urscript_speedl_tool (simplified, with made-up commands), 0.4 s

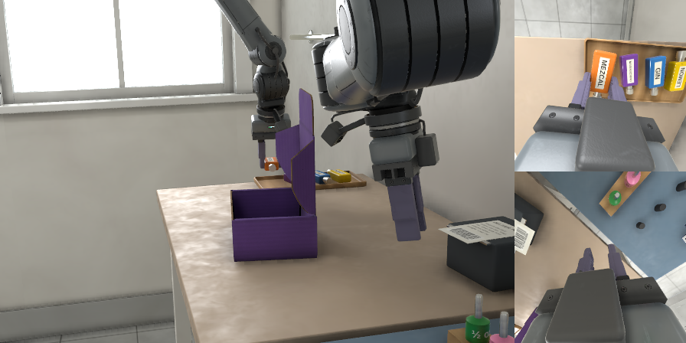R 190 244 768, 16 98 -7, -41 1 -91, 30. L 26 314 1562, -1 96 26, 100 0 7, 35. Base. Camera 1182, -1 21 98, 100 3 0

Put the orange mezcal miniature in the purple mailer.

right: speedl(in_tool([0.000, 0.000, 0.000, 0.00, 0.00, 0.00]), a=5)
right: rq_move(174)
left: speedl(in_tool([-0.159, -0.139, -0.110, -0.22, 0.02, 0.73]), a=5)
left: rq_move(229)
set_base([0.000, 0.000, 0.000])
